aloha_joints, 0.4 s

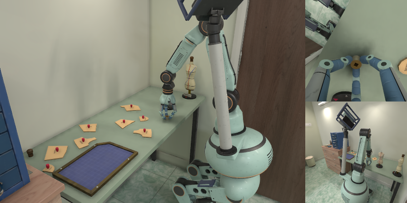R joints -8 -1 137 -4 31 0, 293 41 21, 0 0 -100, 98 18 0, 19, tips 0 -18 147, 15 9 147, -15 9 147. Torso joints 89. Base. Camera -317 1100 631, 52 -76 -39, -83 -56 0
[-0.138, -0.013, 2.396, -0.064, 0.537, 0.009, 0.14, 0.000, -0.018, 0.147, 0.015, 0.009, 0.147, -0.015, 0.009, 0.147, 0.089, 0.000, 0.000, 0.000]

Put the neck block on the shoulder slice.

[-0.130, -0.121, 2.330, -0.047, 0.709, -0.014, 0.03, 0.000, -0.010, 0.143, 0.004, 0.003, 0.141, -0.004, 0.002, 0.141, 0.089, 0.000, 0.000, 0.000]
